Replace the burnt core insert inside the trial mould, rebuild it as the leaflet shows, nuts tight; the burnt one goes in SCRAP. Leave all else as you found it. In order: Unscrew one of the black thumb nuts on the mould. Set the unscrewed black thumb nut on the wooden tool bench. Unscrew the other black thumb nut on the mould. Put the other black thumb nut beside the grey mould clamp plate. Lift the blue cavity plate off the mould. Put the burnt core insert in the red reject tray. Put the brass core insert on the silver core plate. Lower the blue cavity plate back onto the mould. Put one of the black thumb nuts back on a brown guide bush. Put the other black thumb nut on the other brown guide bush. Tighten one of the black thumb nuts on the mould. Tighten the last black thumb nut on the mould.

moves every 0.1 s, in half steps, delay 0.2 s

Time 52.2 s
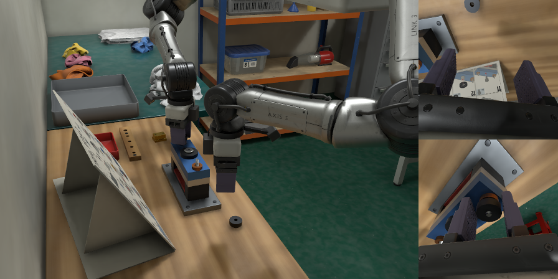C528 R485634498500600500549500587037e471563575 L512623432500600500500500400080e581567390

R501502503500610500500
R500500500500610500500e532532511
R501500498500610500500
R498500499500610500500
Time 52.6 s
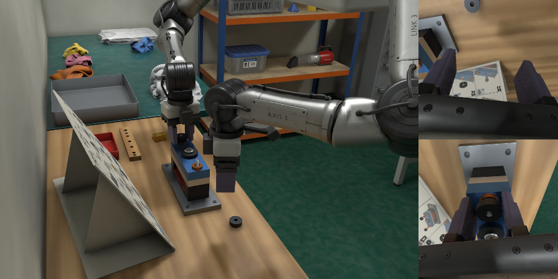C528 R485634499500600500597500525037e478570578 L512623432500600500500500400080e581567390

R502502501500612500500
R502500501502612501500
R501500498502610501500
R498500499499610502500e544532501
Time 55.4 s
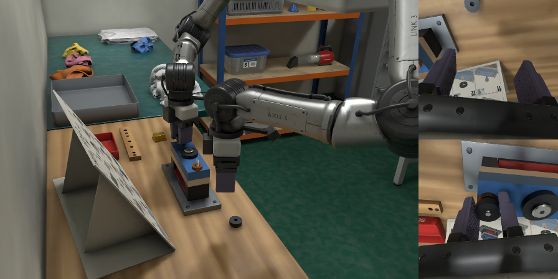C528 R485634498500600500572500431029e488578580 L512623432500600500500500400080e581567390

R499500502500388500500
R499500502500388500500
R499500502500388500500
R499500502500388500500e460460487
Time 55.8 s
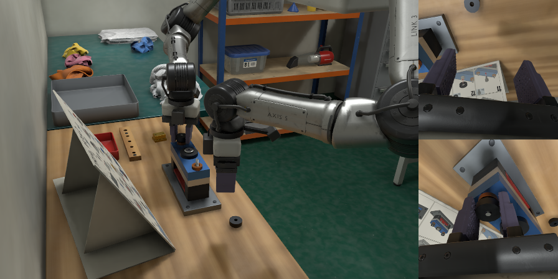C528 R485634498500600500600500504029e479571578 L512623432500600500500500400080e581567390

R499500502500388500500
R499500502500388500500
R499500502500388500500
R499500502500388500500
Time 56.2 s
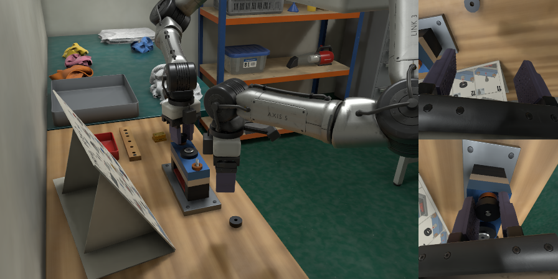C528 R485634498500600500566500575029e471563575 L512623432500600500500500400080e581567390

R499500502500388500500
R499500502500388500500
R497500501500388500500
R497500501500390500500
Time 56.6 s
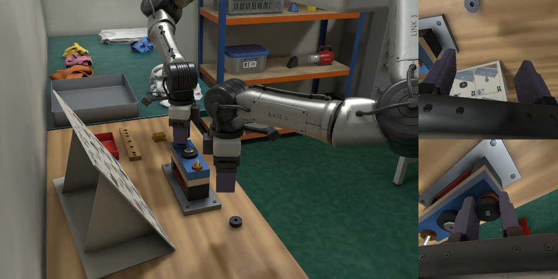C528 R485633498500600500491500600029e466556572 L512623432500600500500500400080e581567390

R497500501502388501500
R497500501502388501500e474458467
R497500501500388500500
R497500501500388500500
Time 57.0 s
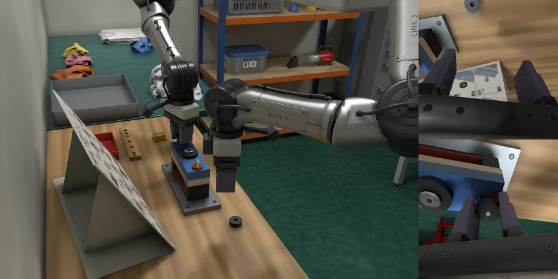C528 R485633499500600500422500563029e460548566 L512623433500600500499500400080e581567390

R497500501502392501500
R497500501502420501500
R497500501500450500510
R497500501500476500508
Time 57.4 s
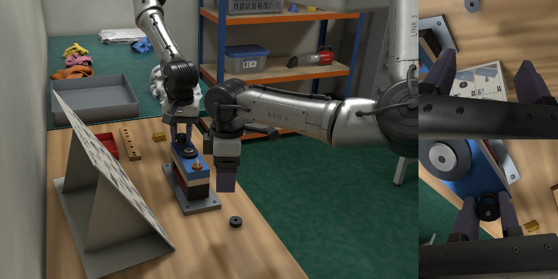C528 R485633499500600500400500496029e457541560 L512623432500600500500500400080e581567390

hold
hold
hold
hold
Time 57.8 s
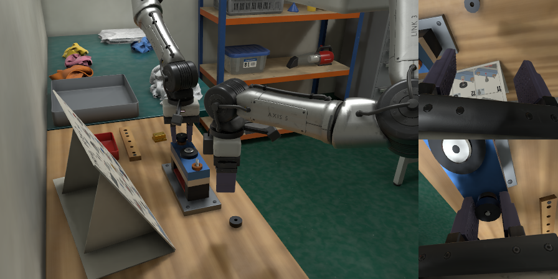C528 R485633499500600500401500486037e456540559 L512623433500600500500500400080e581567390

R503500499500508500500
R502500501500544500500
R502500501500584500500
R500500500500606500500
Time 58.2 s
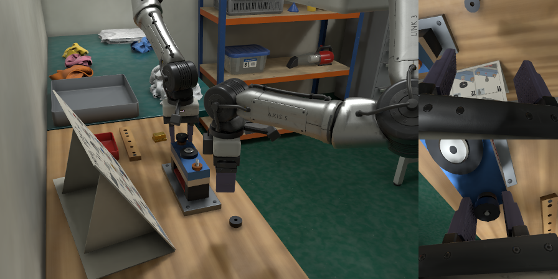C528 R485633499500600500400500498037e457541560 L512623432500600500500500400080e581567390

R501500498500612500500 L500500500
R500500500500612500500
R500500500500610500500
R500500500500610500500
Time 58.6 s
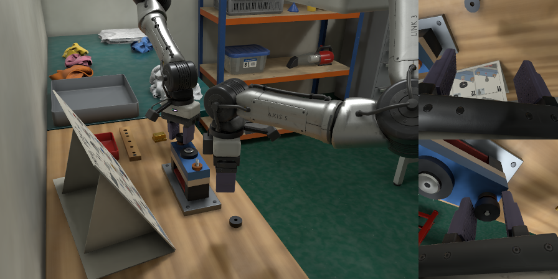C528 R485633499500600500428500570037e461549567 L512623432500600500500500400080e581567390

R500502500501612503500
R500502500502612501500
R500500500500610500500
R500500500500610500500
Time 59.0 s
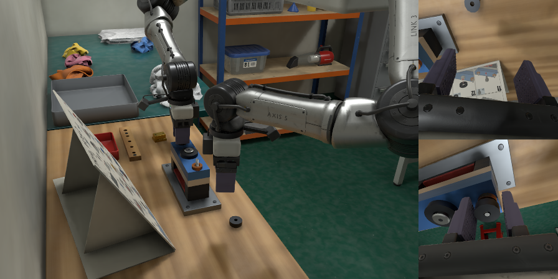C528 R485633499500600500501500600037e466557572 L512623432500600500500500400080e581567390

R500500500499610502500e525530517
R500502500499612502500
R500500500500610500500
R502500501500610500500
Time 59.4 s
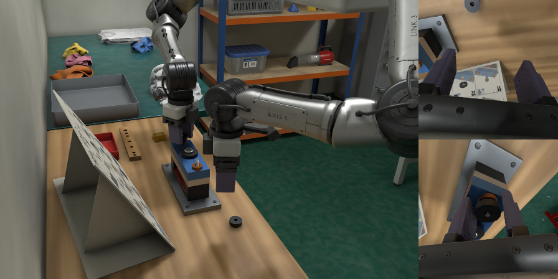C528 R485633499499600500573501569037e472564576 L512623433500600500500500400080e581567390

R501500498500610500500
R501500498500612500500
R500500500500612500500
R500500500500610500500
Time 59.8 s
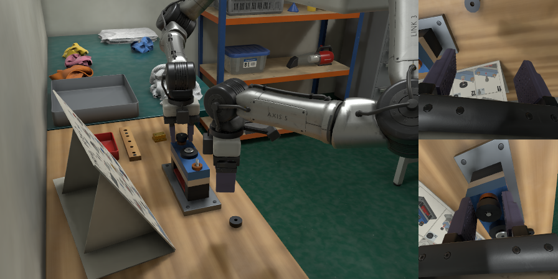C528 R485633499500600500600500495037e480572579 L512623432500600500500500400080e581567390

R500502500500610500500e540530504
R501502498499610502500
R500500500499610502500
R500500500500610500500
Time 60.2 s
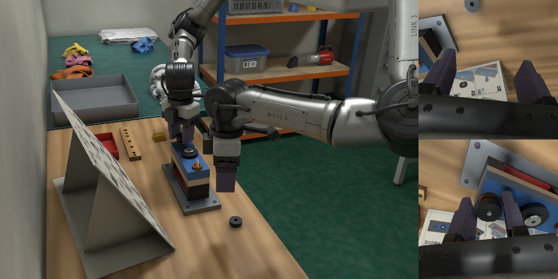C528 R485633499500600500566500425037e489578580 L512623432500600500500500400080e581567390

R500500500500610500500
R501500498500612500500e553532492
R501500498500612500500
R500500500500610500500
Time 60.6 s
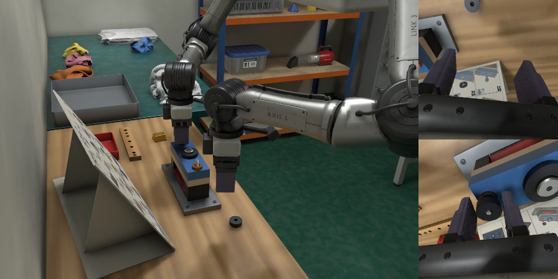C528 R485633499500600500491500400037e500586579 L512623432500600500500500400080e581567390

R500500500500604500483
R502500501500580500500
R500500500502548501500
R499500502502522501500
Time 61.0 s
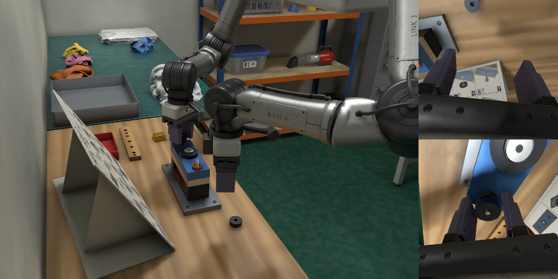C528 R485633499500600499428500431037e513592576 L512623432500600500500500400080e581567390

R500500500
hold
hold
hold
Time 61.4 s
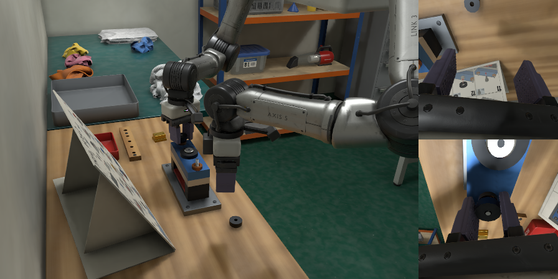C528 R485633499500600500421500439031e514592575 L512623433500600500500500400080e581567390

hold
R500500500500454500500e466486515
R500500500500410500500
R500500500500390500500
R500500500500390500500
R500500500500388500500e436464513
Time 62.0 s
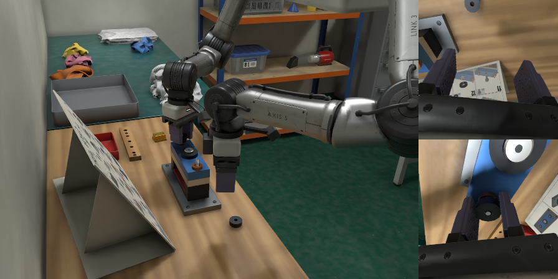C528 R485633499500600500452500412031e505588578 L512623433500600500500500400080e581567390

R500500500500388500500
R500500500500388500500
R500500500500390500500
R499500502500390500500
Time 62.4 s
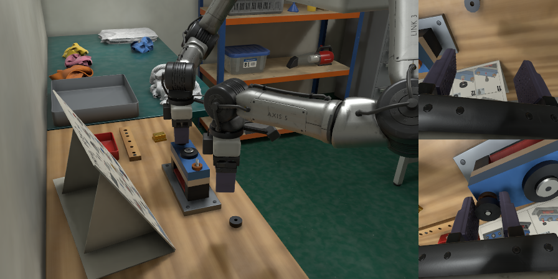C528 R485633498500600500531500405031e493581580 L512623432500600500500500400080e581567390

R499500502500390500500
R499500502500388500500e449462495
R499500502500388500500
R499500502500388500500
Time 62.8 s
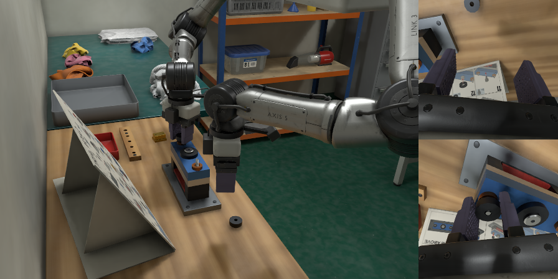C528 R485633498500600500590500456031e483574579 L512623432500600500500500400080e581567390

R499500502500390500500
R499500502502390501500
R499500502502390501500
R499500502500390500500
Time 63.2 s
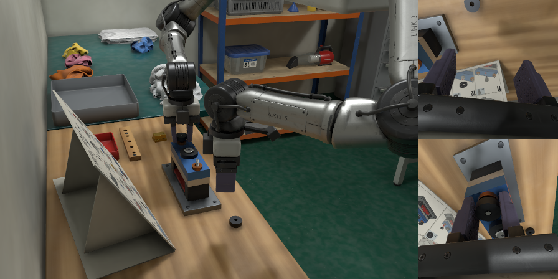C528 R485633498500600499594500534031e475567577 L512623432500600500500500400080e581567390

R499500502500388500500
R497500501502388501500e466460479
R497500501502388501500
R497500501500388500500
